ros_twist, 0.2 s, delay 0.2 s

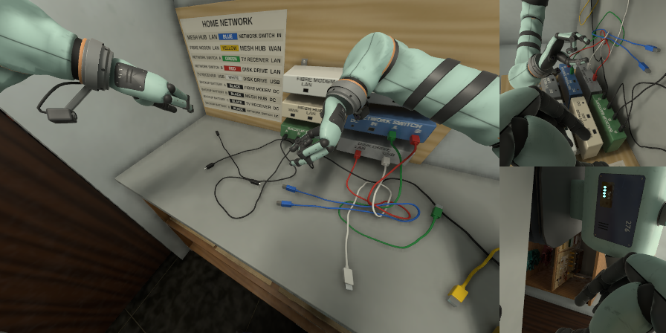R 510 29 189, -7 73 -68, -99 -10 0, 16, tips 13 20 104, 13 60 105, 6 36 62. L 514 264 271, 66 2 -75, -3 100 -1, 15, tips 13 -20 104, 13 -59 105, 5 -36 62. Base. Head 17 27. Camera 246 28 414, 67 25 -70, 27 -96 -9

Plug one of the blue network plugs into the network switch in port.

right_twist: {linear: {x: 0.003, y: 0.002, z: -0.174}, angular: {x: 0.00, y: 0.00, z: 0.00}}
right_gripper: {position: 0.016}
right_thumb: {thumb_x: 0.000, thumb_y: 0.000, thumb_z: 0.000}
right_index: {index_x: 0.000, index_y: 0.000, index_z: 0.000}
right_middle: {middle_x: 0.000, middle_y: 0.000, middle_z: 0.000}
left_twist: {linear: {x: 0.000, y: 0.000, z: 0.000}, angular: {x: 0.00, y: 0.00, z: 0.00}}
left_gripper: {position: 0.015}
left_thumb: {thumb_x: 0.000, thumb_y: 0.000, thumb_z: 0.000}
left_index: {index_x: 0.000, index_y: 0.000, index_z: 0.000}
left_middle: {middle_x: 0.000, middle_y: 0.000, middle_z: 0.000}
cmd_vel: {linear: {x: 0.000, y: 0.000}, angular: {z: 0.00}}
head: {pan: 0.00, tilt: 0.00}
